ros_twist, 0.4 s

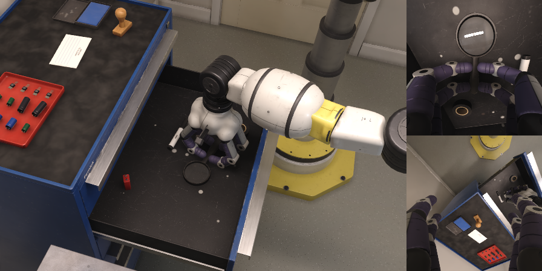R 581 -227 1083, 0 0 -100, -3 100 0, 202, tips 29 -117 235, 29 116 235, -29 116 235, -29 -116 235. L 648 141 602, 0 0 -100, 45 -89 0, 10, tips 29 19 209, 29 -16 209, -29 -22 209, -29 22 209. Camera 1182 769 1740, -38 -49 -79, -82 57 5

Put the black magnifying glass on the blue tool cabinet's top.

right_twist: {linear: {x: 0.000, y: 0.000, z: 0.000}, angular: {x: 0.00, y: 0.00, z: 0.00}}
right_gripper: {position: 0.202}
right_thumb: {thumb_x: 0.000, thumb_y: 0.000, thumb_z: 0.000}
right_index: {index_x: 0.000, index_y: 0.000, index_z: 0.000}
right_middle: {middle_x: 0.000, middle_y: 0.000, middle_z: 0.000}
right_ring: {ring_x: 0.000, ring_y: 0.000, ring_z: 0.000}
left_twist: {linear: {x: 0.003, y: -0.002, z: 0.092}, angular: {x: 0.00, y: 0.00, z: 0.00}}
left_gripper: {position: 0.000}
left_thumb: {thumb_x: 0.000, thumb_y: 0.000, thumb_z: 0.000}
left_index: {index_x: 0.000, index_y: 0.000, index_z: 0.000}
left_middle: {middle_x: 0.000, middle_y: 0.000, middle_z: 0.000}
left_ring: {ring_x: 0.000, ring_y: 0.000, ring_z: 0.000}
